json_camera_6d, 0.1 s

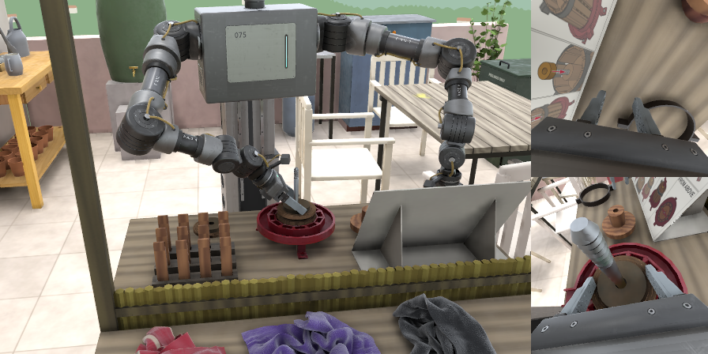R 96 76 1520, 73 57 38, 16 40 -90, 88. L 537 125 1551, 2 92 40, -34 -37 86, 48. Base. Camera 802, -2 -91 -41
{"right": {"position": [0.096, 0.076, 1.520], "rotation": [0.663, -0.722, -0.199, 0.160, 0.396, -0.904], "gripper": 0.088}, "left": {"position": [0.537, 0.125, 1.551], "rotation": [-0.939, 0.152, -0.310, -0.345, -0.372, 0.862], "gripper": 0.048}, "base": [0.000, 0.000, 0.000]}

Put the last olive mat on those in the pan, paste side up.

{"right": {"position": [0.083, 0.059, 1.512], "rotation": [0.663, -0.722, -0.199, 0.159, 0.395, -0.905], "gripper": 0.088}, "left": {"position": [0.537, 0.125, 1.551], "rotation": [-0.939, 0.152, -0.310, -0.345, -0.372, 0.862], "gripper": 0.048}, "base": [0.000, 0.000, 0.000]}
